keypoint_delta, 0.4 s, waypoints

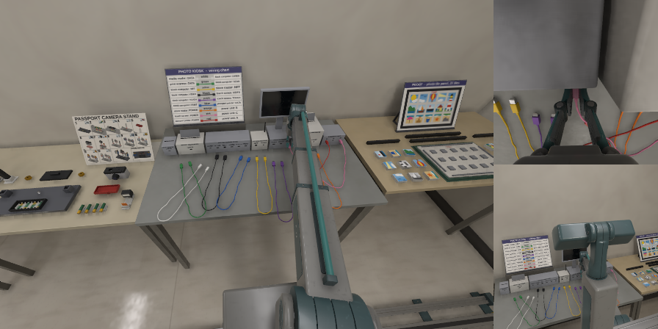R 255 754 866, -1 100 3, 100 0 10, 11. Base. Camera 1659, 0 73 68, 100 0 0

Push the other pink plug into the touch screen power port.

R499500512511500502490500500 B500500500
